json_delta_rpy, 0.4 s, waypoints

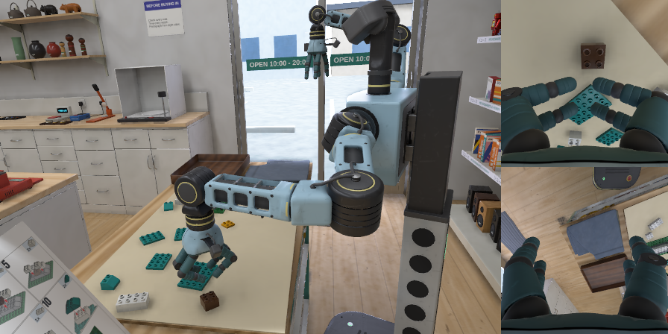R 359 -309 426, 0 0 -100, 0 100 0, 112, tips 19 -66 131, 19 66 131, -19 66 131, -19 -66 131. L 275 559 53, 1 -1 -100, 52 85 0, 16, tips 19 16 109, 19 -16 109, -19 -16 109, -19 16 109. Base. Camera -171 1039 518, 52 -80 -31, -85 -53 -6

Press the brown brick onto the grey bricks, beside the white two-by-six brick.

{"right": {"position": {"x": 0.3, "y": -0.7, "z": -0.1}, "rotation": {"roll": 0.1, "pitch": -0.1, "yaw": 0.0}}, "left": {"position": {"x": -14.4, "y": 19.3, "z": -4.0}, "rotation": {"roll": 0.3, "pitch": 0.5, "yaw": 0.7}, "grip": 0.14, "thumb": {"thumb_x": 0.0, "thumb_y": -0.5, "thumb_z": -0.2}, "index": {"index_x": 0.0, "index_y": 0.3, "index_z": -0.2}, "middle": {"middle_x": 0.0, "middle_y": -0.9, "middle_z": -0.1}, "ring": {"ring_x": 0.0, "ring_y": 1.6, "ring_z": 0.9}}, "base": {"forward": 0.0, "left": 0.1, "turn_left": 0.0}}
